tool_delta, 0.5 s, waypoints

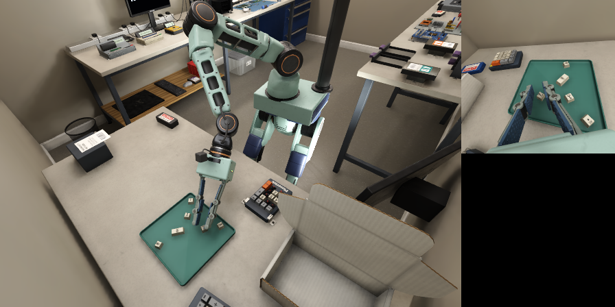R -117 592 342, -28 59 -76, -94 0 35, 24. Base. Camera 642, -5 70 71, 100 7 0

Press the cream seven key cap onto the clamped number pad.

R501504504557483451500 B500500500
